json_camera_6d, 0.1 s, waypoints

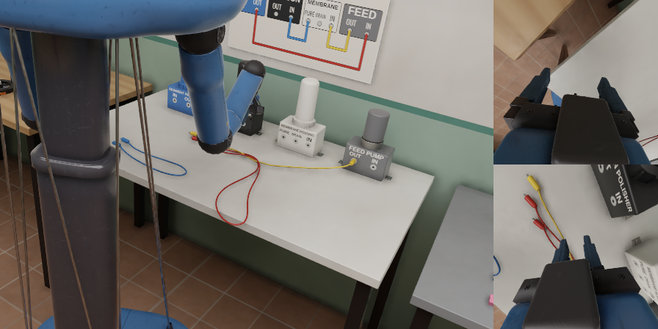R -34 -153 1730, -26 67 70, 75 -32 58, 31. L -636 -206 1729, -2 81 58, 98 -9 16, 94. Base. Camera 1593, 10 -87 -48
{"right": {"position": [-0.034, -0.153, 1.730], "rotation": [-0.608, -0.674, 0.420, 0.751, -0.318, 0.578], "gripper": 0.031}, "left": {"position": [-0.636, -0.206, 1.729], "rotation": [-0.185, -0.577, 0.796, 0.983, -0.090, 0.163], "gripper": 0.094}, "base": [0.000, 0.000, 0.000]}

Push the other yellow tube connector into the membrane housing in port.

{"right": {"position": [-0.084, -0.165, 1.747], "rotation": [-0.708, -0.634, 0.311, 0.624, -0.356, 0.695], "gripper": 0.031}, "left": {"position": [-0.636, -0.206, 1.729], "rotation": [-0.185, -0.577, 0.796, 0.983, -0.090, 0.163], "gripper": 0.094}, "base": [0.000, 0.000, 0.000]}
